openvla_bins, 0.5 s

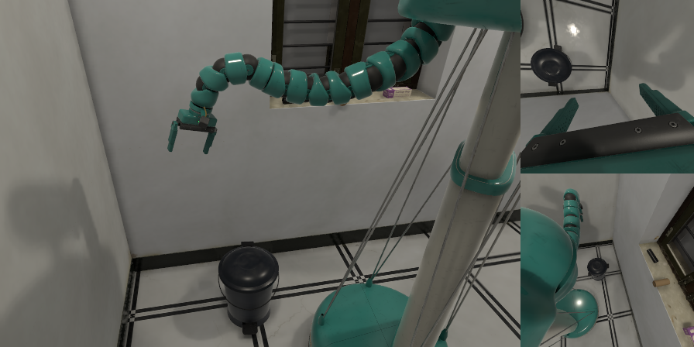R -226 -79 1098, -34 83 44, -81 -3 -58, 110. Camera 1457, 1 -86 -52

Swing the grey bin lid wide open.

161 159 205 103 155 168 255
